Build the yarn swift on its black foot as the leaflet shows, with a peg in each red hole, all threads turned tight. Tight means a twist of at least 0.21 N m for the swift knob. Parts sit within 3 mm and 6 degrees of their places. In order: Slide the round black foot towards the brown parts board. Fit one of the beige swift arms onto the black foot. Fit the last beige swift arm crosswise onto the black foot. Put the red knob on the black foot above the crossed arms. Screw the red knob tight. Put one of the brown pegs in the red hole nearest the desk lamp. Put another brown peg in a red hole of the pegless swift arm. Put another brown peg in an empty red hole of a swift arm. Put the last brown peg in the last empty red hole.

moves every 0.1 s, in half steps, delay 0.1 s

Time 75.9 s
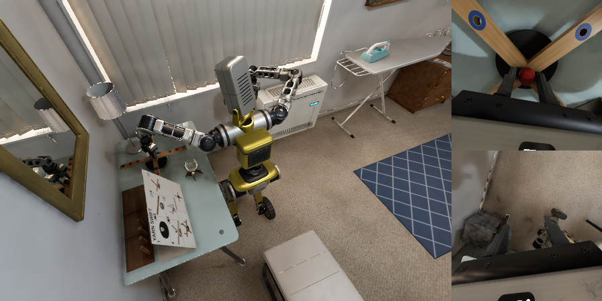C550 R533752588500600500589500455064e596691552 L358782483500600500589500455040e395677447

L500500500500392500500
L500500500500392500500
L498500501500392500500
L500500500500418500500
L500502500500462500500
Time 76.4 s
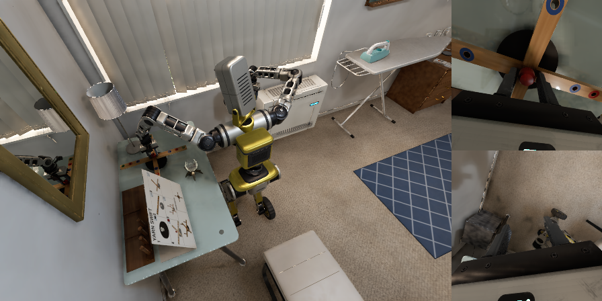C550 R533752588500600500589500455064e596691552 L358782483500600500585500553040e399673458

L500504500500490500500
L500502500
hold
hold
hold
L500500500500502500460
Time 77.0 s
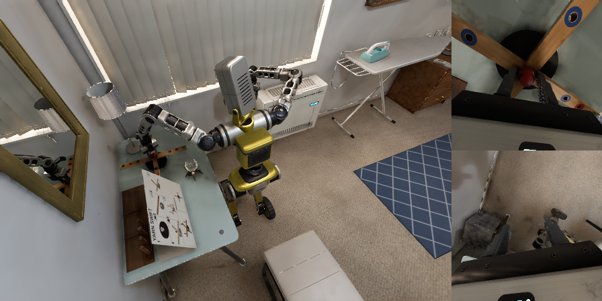C550 R533752588500600500589500455064e596691552 L358783483500600500574500567040e399673460

hold
hold
hold
L500500500500524500500
L500500500500568500500
L500500500500598500500
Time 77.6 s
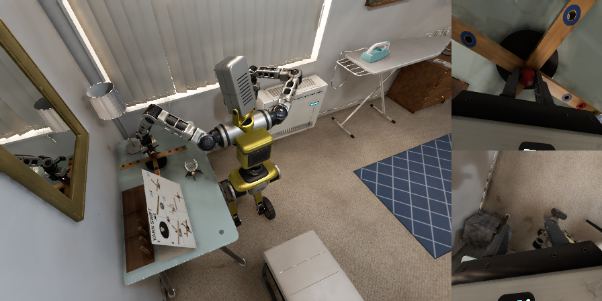C550 R533752588500600500589500455064e596691552 L358783483500600500579500562029e399673459

L500500500500606500500e484512456
L500500500499606498500
L500500500499608498500
L500500500500608500500
L500500500500608500500
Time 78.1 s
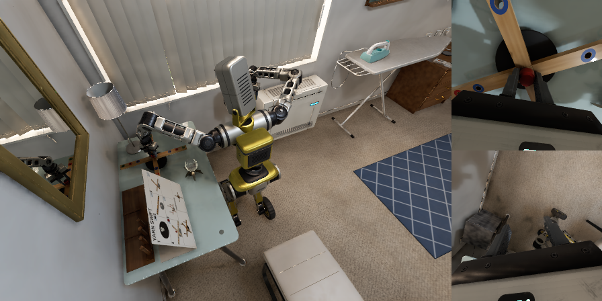C550 R533752588500600500589500455064e596691552 L358783483500600500595500469029e395676449

L500500500500608500500
L500500500499608498500
L500500500499606498500
L500500500500606500500
L500500500500608500500
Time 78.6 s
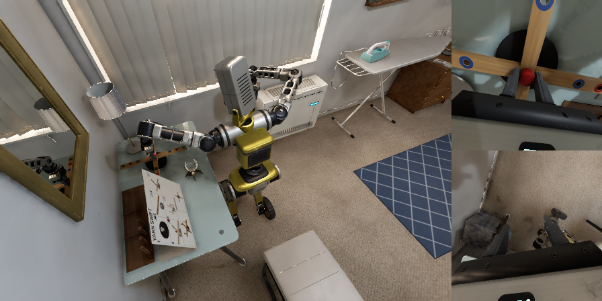C550 R533752588500600500589500455064e596691552 L358783483500600500523500403029e392681439

L498500501499608498500
L498500501499608498500
L498500501500608500500
L498500501500608500500
L498500501500608500500
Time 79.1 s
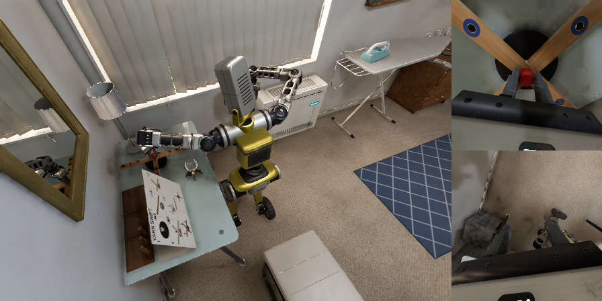C550 R533752588500600500589500455064e596691552 L358783483500600500429500429029e391688432

L500500503500608500500
L500500503500608500500
L500500503500608500500
L501500502500608500500
L501500502500608500500
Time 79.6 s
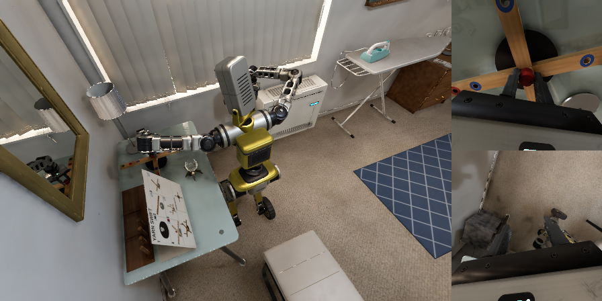C550 R533752588500600500589500455064e596691552 L358783483500600500403500523029e390692428

L501500502500608500500
L501500502500608500500
L501500502500608500500
L501500502500608500500
L501500502500610500500
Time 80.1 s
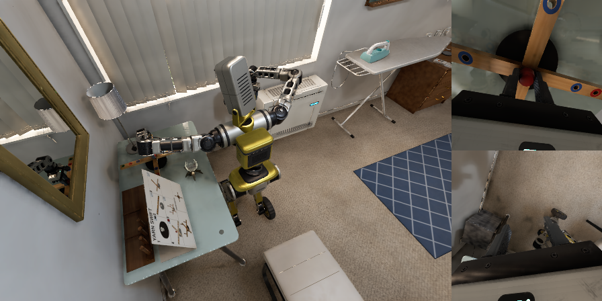C550 R533752588500600500589500455064e596691552 L358783483500600500469500595029e390696426

L501500502500584500500
L503500500500540500500
hold
hold
L503500500500500500511
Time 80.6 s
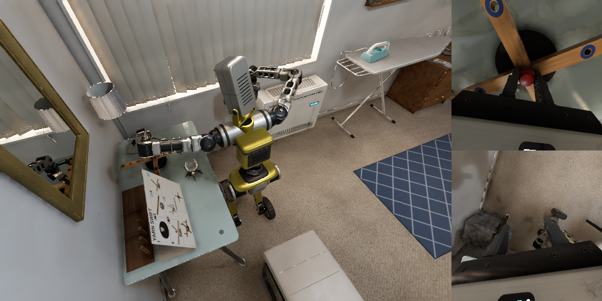C550 R533752588500600500589500455064e596691552 L358783483500600500527500596029e390697425

hold
hold
hold
hold
L500500500
L497500500498492501500
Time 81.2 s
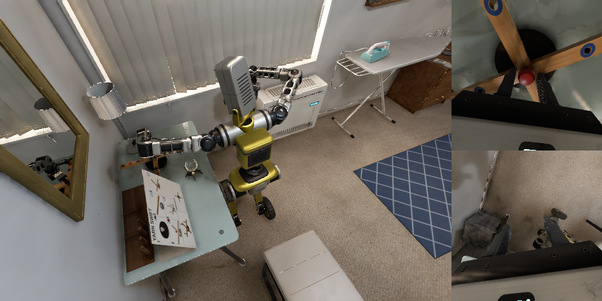C550 R533752588500600500589500455064e596691552 L358783483500600501528499596040e390697425

L499500498500454500500
L500500500500412500500
L500500500500394500500e499494506
L500500500500392500500
L500500500500392500500
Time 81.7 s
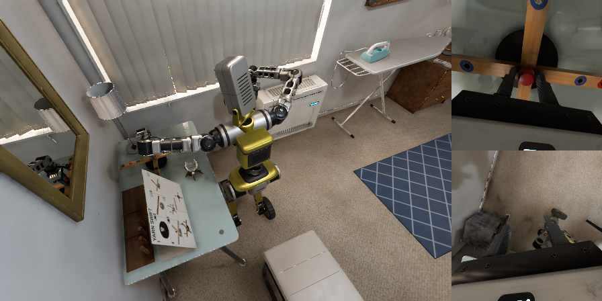C550 R533752588500600500589500455064e596691552 L358783483500600500464500593040e390696426

L500500500500392500500
L500500500500390500500
L500500500501390502500
L500500500501392502500
L500500500500392500500
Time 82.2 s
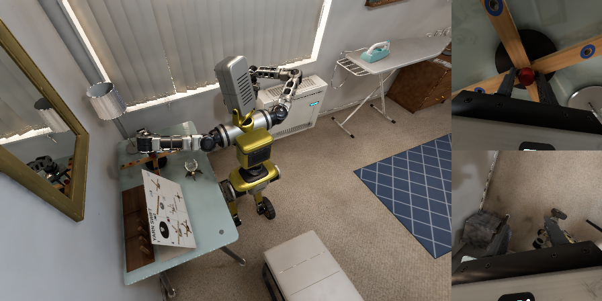C550 R533752588500600500589500455064e596691552 L358783483500600500401500517040e390692429

L500498500500392500500
L500500500500392500500
L500500500501392502500e503486510
L500500500501390502500
L500500500500390500500
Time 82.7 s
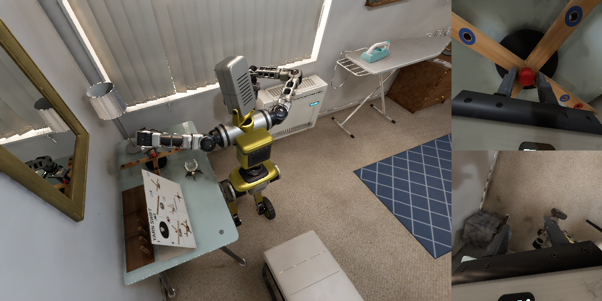C550 R533752588500600500589500455064e596691552 L358783483500600500434500425040e391688432

L500500500500392500500
L500500500500392500500
L500498500500392500500
L500500500500392500500
L500500500500392500500
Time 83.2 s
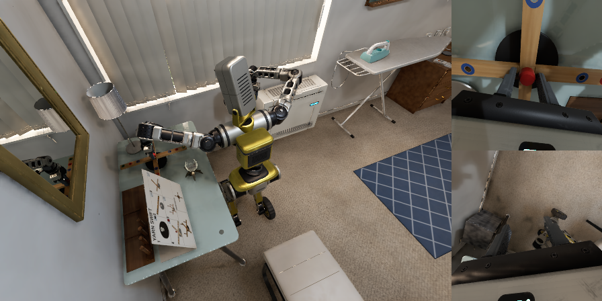C550 R533752588500600500589500455064e596691552 L358783483500600500531500405040e392682439

L500500500500392500500
L500500500501392502500
L500500500501392502500
L500500500500392500500
L500500500500392500500
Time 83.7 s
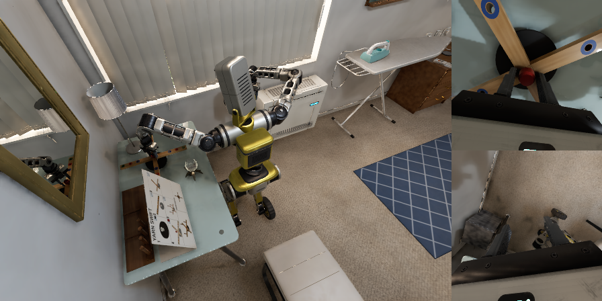C550 R533752588500600500589500455064e596691552 L358783483500600500597500477040e395676448

L500500500500392500500
L500498500502392499500
L500498500500398500500
L500500500500438500500
L500502500500480500500
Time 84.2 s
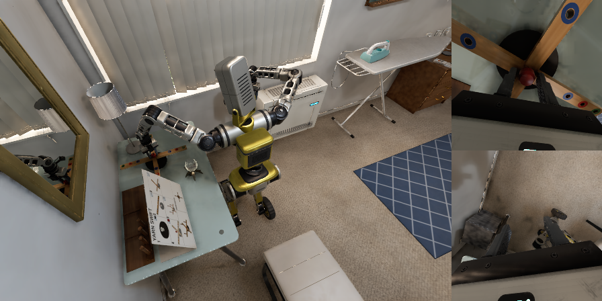C550 R533752588500600500589500455064e596691552 L358783483500600500574500567040e399673459

hold
L500500500500500500500
hold
L500500500500500500460
L500500500
hold
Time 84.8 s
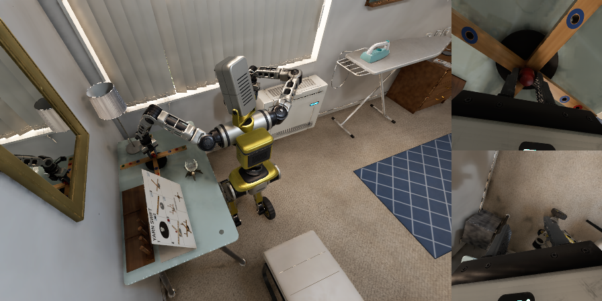C550 R533752588500600500589500455064e596691552 L358783483500600500572500570032e399673460

hold
L500500500500508500500
L500500500500546500500e493502475
L500500500500588500500
L500500500500606500500
L500500500500608500500
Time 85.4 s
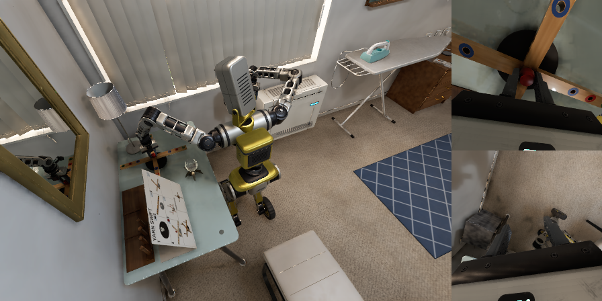C550 R533752588500600500589500455064e596691552 L358783483500600500591500542029e397674455

L500500500500608500500
L500500500500608500500
L500500500500608500500
L500500500500608500500
L500500500500608500500
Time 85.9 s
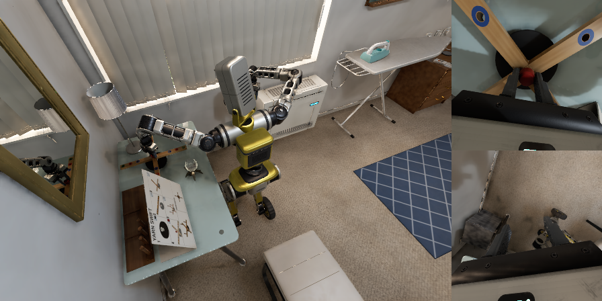C550 R533752588500600500589500455064e596691552 L358783483500600500583500444029e394678445

L500500500500608500500
L500500500500608500500
L500500500497608500500
L498500501497610500500
L498500501500610500500
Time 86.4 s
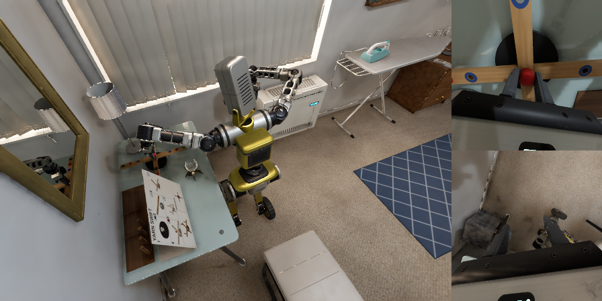C550 R533752588500600500589500455064e596691552 L358783483500600500495500400029e392684436

L498500501500608500500
L498500501500608500500
L498500501500608500500
L498500501500610500500
L500500503500610500500
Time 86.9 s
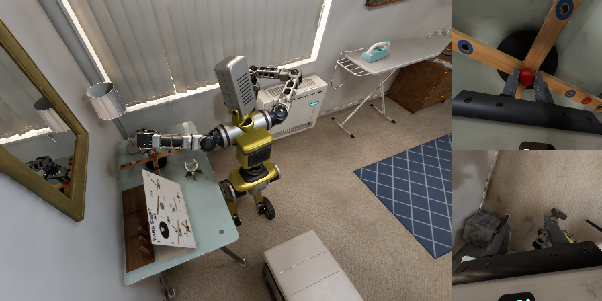C550 R533752588500600500589500455064e596691552 L358783483500600500412500453029e390690431

L500500503500608500500
L501500502500608500500
L501500502500610500500
L501500502500610500500
L501500502500608500500
